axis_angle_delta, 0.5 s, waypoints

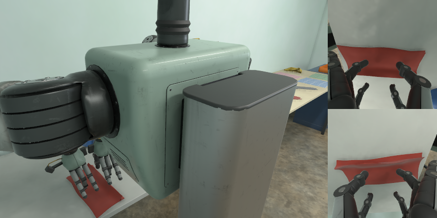R 453 6 71, -3 10 -99, -100 -2 3, 65, tips 0 -43 145, 23 102 130, 0 40 147, -23 101 131. L 455 101 69, -3 -11 -99, 100 1 -3, 65, tips 0 42 145, 23 -101 131, 0 -41 147, -23 -101 131. Base. Camera -268 307 684, 68 -61 -41, -66 -75 2

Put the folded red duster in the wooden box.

right position: 0.5 0.3 -4.7; rotation: 0.08 0.00 1.00 1.4; gripper: 6.6; thumb: 0.0 0.0 0.0; index: 0.0 0.1 -0.1; middle: 0.0 0.0 0.0; ring: 0.0 0.2 -0.2
left position: -0.4 -0.3 -4.9; rotation: -0.04 0.02 1.00 1.3; gripper: 6.6; thumb: 0.0 0.0 0.0; index: 0.0 -0.2 -0.2; middle: 0.0 0.0 0.0; ring: 0.0 -0.2 -0.2
base: 0.0 0.0 0.0
